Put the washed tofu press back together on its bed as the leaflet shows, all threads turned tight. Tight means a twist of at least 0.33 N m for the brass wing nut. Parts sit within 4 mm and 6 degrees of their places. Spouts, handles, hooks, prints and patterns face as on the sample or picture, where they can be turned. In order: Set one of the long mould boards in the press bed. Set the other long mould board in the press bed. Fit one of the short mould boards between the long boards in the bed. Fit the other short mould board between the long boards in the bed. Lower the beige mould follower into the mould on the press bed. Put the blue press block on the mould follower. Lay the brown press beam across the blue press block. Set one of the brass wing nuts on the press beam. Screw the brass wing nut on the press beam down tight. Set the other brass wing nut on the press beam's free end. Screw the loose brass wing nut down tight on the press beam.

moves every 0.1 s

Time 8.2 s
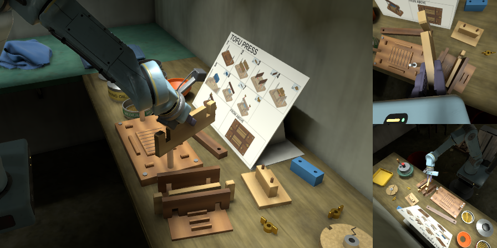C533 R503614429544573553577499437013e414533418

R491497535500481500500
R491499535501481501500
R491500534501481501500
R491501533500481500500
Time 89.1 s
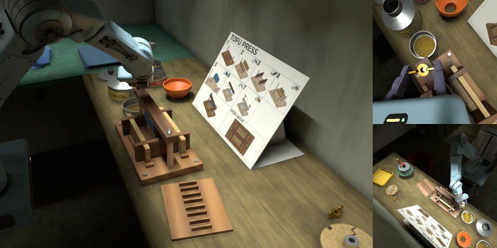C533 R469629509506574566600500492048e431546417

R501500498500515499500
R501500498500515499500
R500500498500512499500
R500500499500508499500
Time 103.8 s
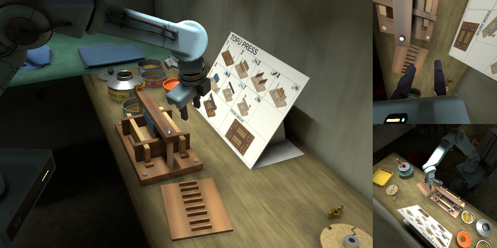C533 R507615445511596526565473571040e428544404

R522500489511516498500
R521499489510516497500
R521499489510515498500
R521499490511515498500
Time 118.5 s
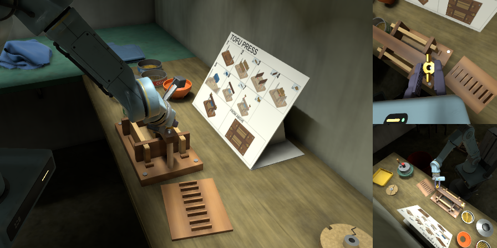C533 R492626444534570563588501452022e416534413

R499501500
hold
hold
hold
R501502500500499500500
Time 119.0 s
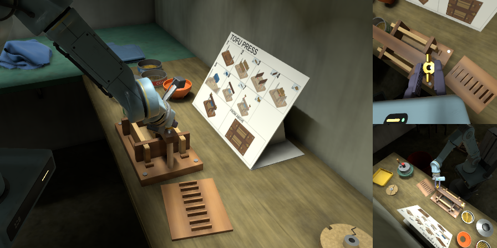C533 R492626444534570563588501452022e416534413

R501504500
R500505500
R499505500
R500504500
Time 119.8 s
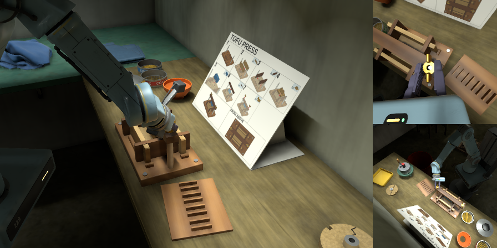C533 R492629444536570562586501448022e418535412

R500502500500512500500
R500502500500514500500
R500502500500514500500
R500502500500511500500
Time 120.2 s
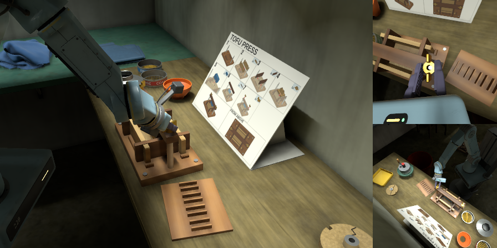C533 R492629443548570553574501432022e414532415

R500502500500507500500
R500502501
hold
hold
R501501501500500500529
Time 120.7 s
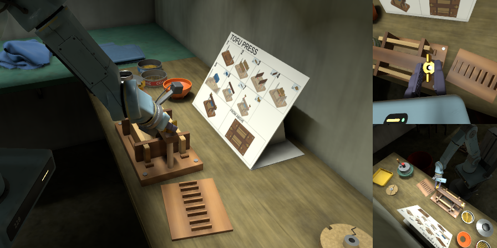C533 R492629443550570551571501429022e413532415

R501500500
R499498497499500502500
R495496492496501504500
R489496485492501507500
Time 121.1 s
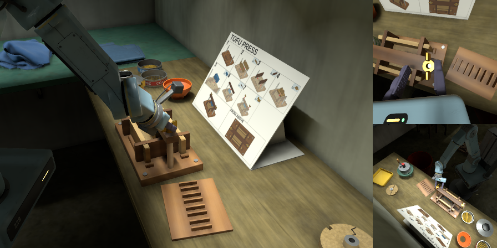C533 R491628441548573549570501429051e411531416

R484497482489501510500
R481498489487501512500
R479498501486501513500
R479499513486500513500
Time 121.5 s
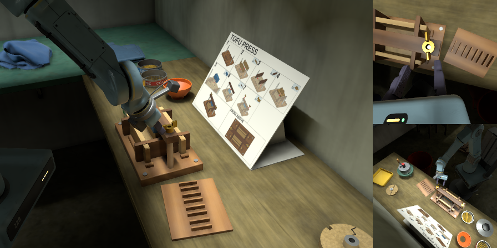C533 R483627437535587534569501428051e405528422

R482500521486500514500
R494501524486500514500
R507501524485500514500
R516501520486500513500
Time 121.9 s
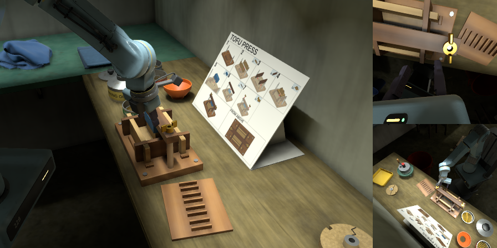C533 R480627447515598515570500428051e406530437

R519500515487500512500
R515500508491500509500
R512500503494500506500
R517500498497498503500
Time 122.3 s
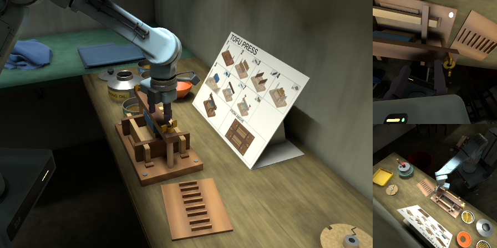C533 R487626451501600501570500428051e415538446

R523501493499495501500
R520501482500494500500
R510501474500495499500
R496500472500495499500
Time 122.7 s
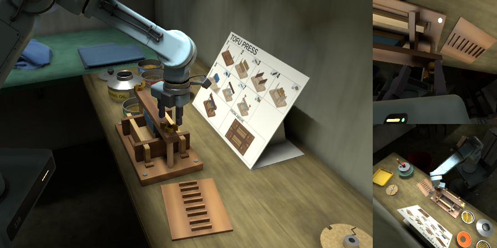C533 R494627444500600500575500434051e421541443

R483500477500494500500
R475499488500494500500
R472500501500494500500
R477500516500494500500
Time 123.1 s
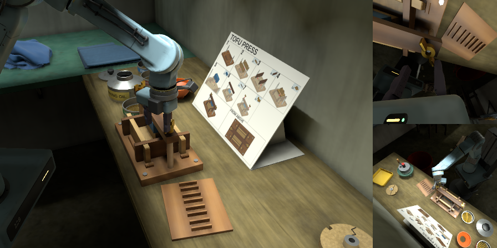C533 R485627439501600500581499441051e414535439

R486500525500495501500
R500500528500495501500
R512501525500494500500
R523501515500494500500
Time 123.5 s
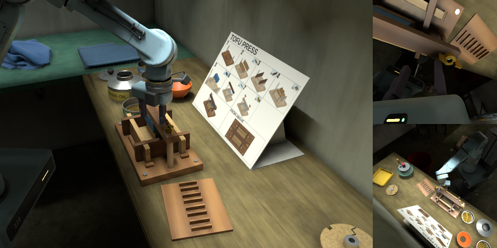C533 R484627449500600500585500448051e413536443

R528500503500495500500
R525501488500495500500
R517501477501494500500
R504500472501494500500
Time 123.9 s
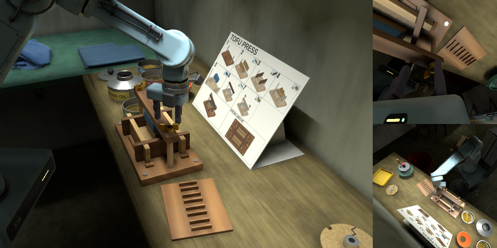C533 R494627446500600500589500455051e421541442

R491500473500495499500
R480500482499495499500
R473500492500494500500
R474500507500494500500
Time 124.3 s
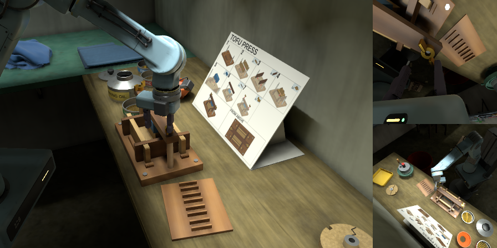C533 R486627438501600500593500463051e416536437

R479499519500494500500
R491500527500495501500
R504500527500495501500
R517501520500494500500
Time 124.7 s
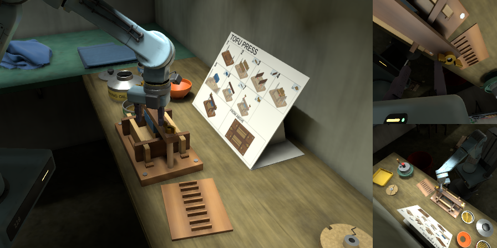C533 R482627448500600500596500471051e413535440

R525501512500494500500
R527501497500495500500
R524500484500495500500
R513500474500494500500
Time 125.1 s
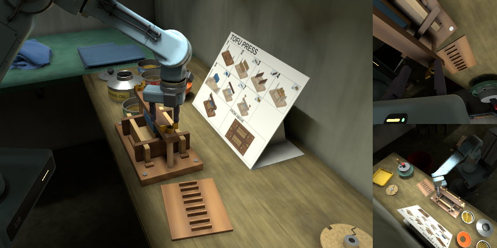C533 R493627448500600500598500479051e421540441

R500500471500494500500
R486500476500495499500
R477500485500495499500e484486486
R472500498500494500500
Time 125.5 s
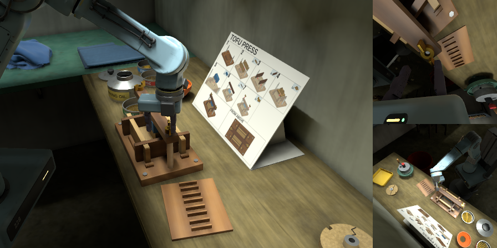C533 R488628438501600500599499488051e418536434

R474500510500494501500
R483500523500494501500
R496500528499495500500
R510500526500495500500
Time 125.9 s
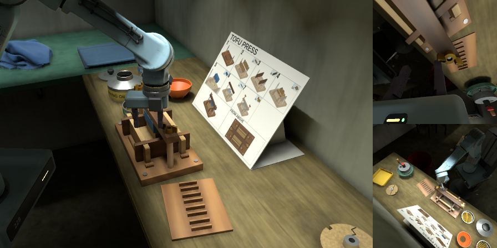C533 R481628445500600500600500496051e413534436

R520500519500494500500
R526501504500494500500
R526501493500494500500
R517504486500491500500
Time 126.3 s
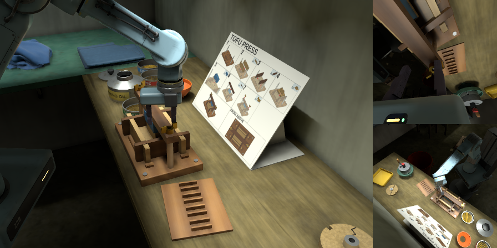C533 R491628449500600499600500505051e420539438

R507507485500490500497
R500507489500498499500
R496507495500507500500
R496505499500507500500
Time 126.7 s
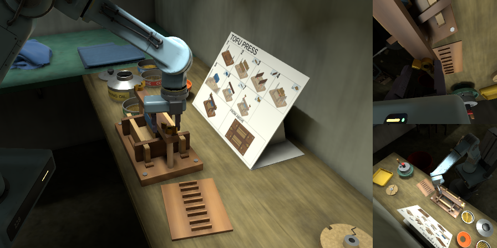C533 R492630444500600499600500509048e422540436

hold
R500500499500501500500
R500499499500500500460
R500499499500500500460
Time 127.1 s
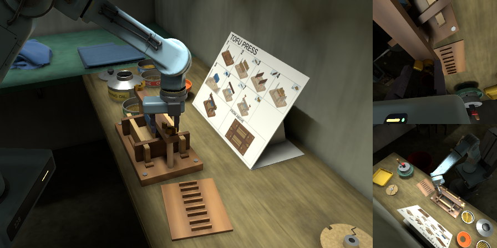C533 R492631444500600500600500506047e422540436

R500499500500500500460
R500500500500500500462
hold
hold
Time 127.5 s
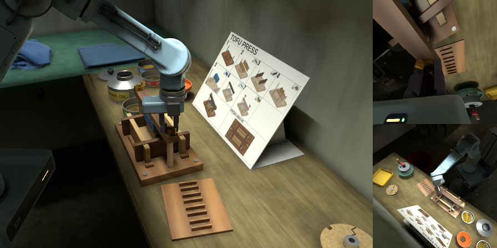C533 R491631444500600500600500506023e422539436

R502500500500502500500
R502500499500508500500
R502500498500515500500
R502500498500519500500
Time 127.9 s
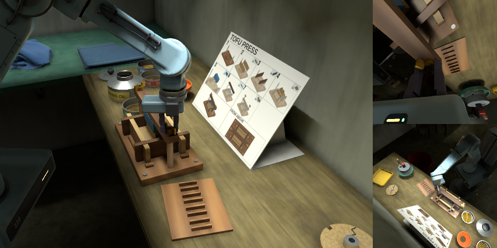C533 R491631444500600500600500494023e421540437

R501500498500520500500
R501500498500520500500
R501500498500520500500
R501500498500520500500
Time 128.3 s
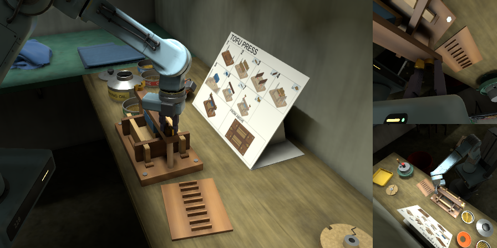C533 R491631443500600500594500465023e421540439

R501500498500519500500
R501500498500512500500
hold
hold
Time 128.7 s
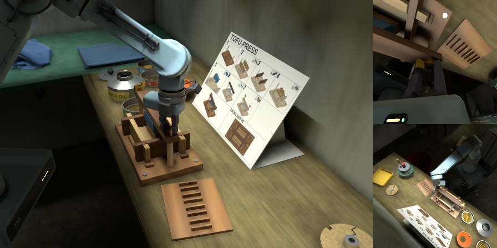C533 R491631442500600500587500451023e421540441

R501500499500509500500
R501500498500513500500
R501500499500510500500
hold
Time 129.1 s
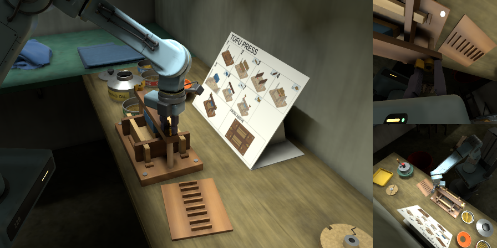C533 R491631442500600500582500443023e420540441

R502500499
hold
R502500499500503499517
hold
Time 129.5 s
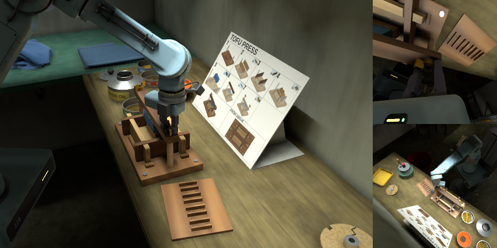C533 R491631442500600500581500441028e420540441

R502499499500502500540
R502495499500501500538
R502489498500501500500
R500478499
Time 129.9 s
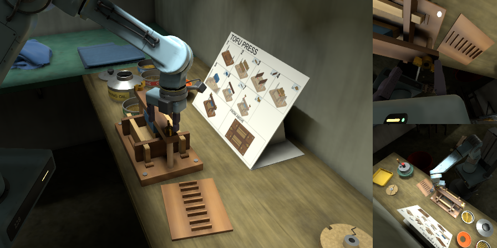C533 R492627441500600500580500440072e420540441

R497468500502500499500
R488463499506500495500
R480464498511500492500
R475471499513500491500
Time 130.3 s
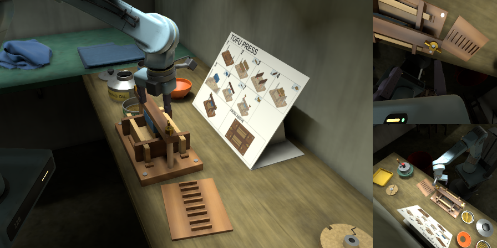C533 R486612441509599512580500440072e409531435

R476480499513499491500
R482487499510499493500
R489492499507500496500
R495497500
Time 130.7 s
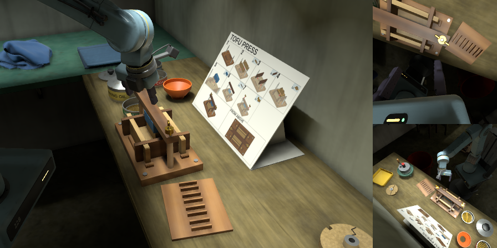C533 R479607441518595525580500441072e396525428

hold
hold
hold
hold
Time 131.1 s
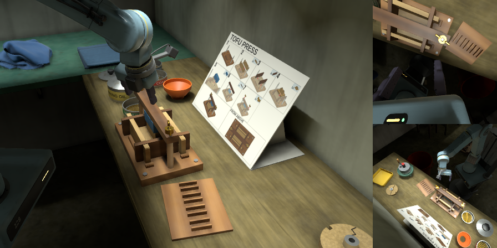C533 R479607441518595525580500441072e396524427

hold
hold
hold
hold
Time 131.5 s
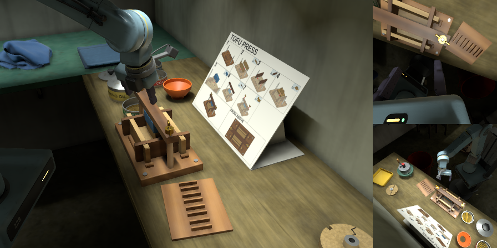C533 R479607441518595525580500441072e396524427

done
